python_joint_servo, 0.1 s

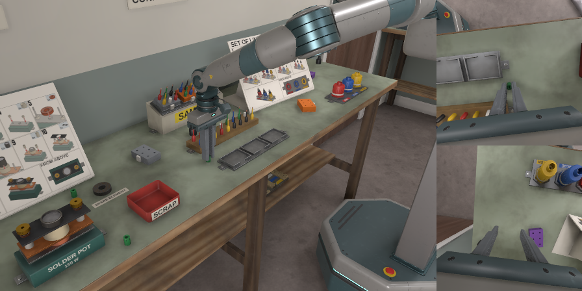R joints 80 52 -91 103 -98 83 -129, 589 -317 132, -1 0 -100, 0 100 0, 62. L joints 68 83 -98 80 93 -60 -1, 438 712 25, 0 0 -100, -4 100 0, 14. Torso joints 776. Base. Camera -267 1393 651, 60 -62 -52, -72 -70 0
right.servo_j([1.389, 0.910, -1.582, 1.798, -1.715, 1.450, -2.243])
right.gripper.move(0.062)
left.servo_j([1.185, 1.446, -1.719, 1.395, 1.618, -1.041, -0.020])
left.gripper.move(0.014)
torso.move(0.776)
base.move(0.000, 0.000, 0.000)

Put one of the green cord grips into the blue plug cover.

left.servo_j([1.194, 1.455, -1.713, 1.408, 1.613, -1.055, -0.015])
left.gripper.move(0.010)
